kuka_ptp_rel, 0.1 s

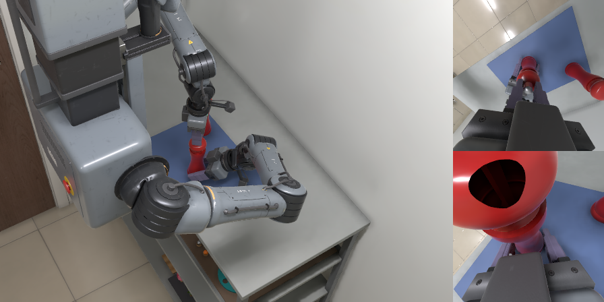R joints 66 13 -105 77 -45 28 25, 345 97 30, -49 59 -64, 77 64 0, 58. L joints 110 23 -118 127 -63 4 -30, 344 97 186, 0 0 -100, 65 76 0, 25. Torso joints 587. Base. Camera -275 -870 1566, 38 50 -78, 84 -54 6

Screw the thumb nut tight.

R: GRIP(42.5)
L: PTP_REL {A1 -1.03, A2 0.54, A3 1.10, A4 0.02, A5 -1.22, A6 -0.36, A7 12.74}
